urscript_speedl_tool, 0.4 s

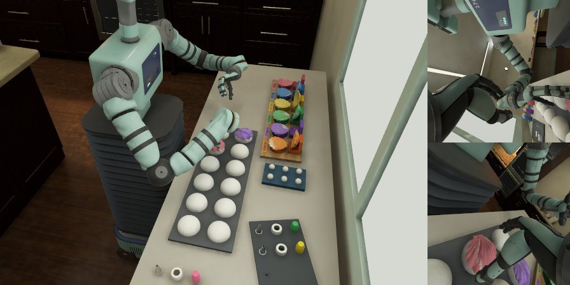R 1 873 1028, -3 100 9, -22 -9 97, 81, tips 13 -13 101, 18 92 102, 3 92 104. L 48 741 1130, 9 50 -86, 60 66 45, 34, tips 12 -16 105, 17 -63 105, 4 -63 105. Base. Camera 1811, 0 66 75, 100 1 0

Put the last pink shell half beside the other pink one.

speedl(in_tool([0.001, -0.006, 0.000, 0.00, 0.00, 0.00]), a=5) # right
rq_move(0) # right
set_thumb([0.000, 0.000, 0.000]) # right
set_index([0.000, 0.000, 0.000]) # right
set_middle([0.000, 0.000, 0.000]) # right
speedl(in_tool([0.000, 0.000, 0.004, 0.00, 0.00, 0.00]), a=5) # left
rq_move(146) # left
set_thumb([0.000, 0.000, 0.000]) # left
set_index([0.000, 0.000, 0.000]) # left
set_middle([0.000, 0.000, 0.000]) # left
set_base([0.000, 0.000, 0.000])
